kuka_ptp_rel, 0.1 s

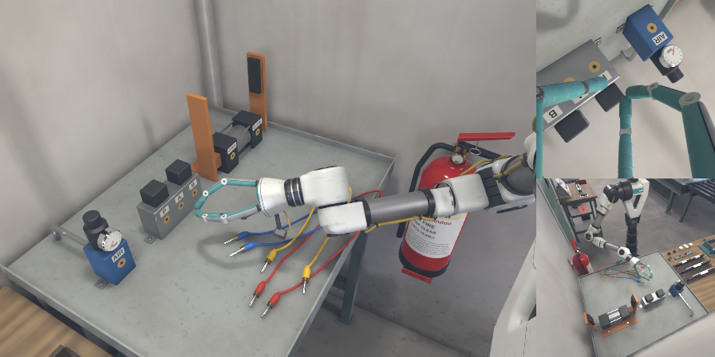R joints 3 41 -35 114 -9 -22 24, 625 -140 127, 86 42 -28, 8 44 89, 17, tips 0 -31 200, 6 3 200, -6 3 200. Torso joints 448. Base. Camera 162 332 763, 39 -65 -65, -87 -50 -2

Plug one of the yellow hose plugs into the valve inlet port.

PTP_REL {A1 0.43, A2 -1.65, A3 0.33, A4 1.59, A5 0.99, A6 -6.62, A7 2.04}
GRIP(16.0)
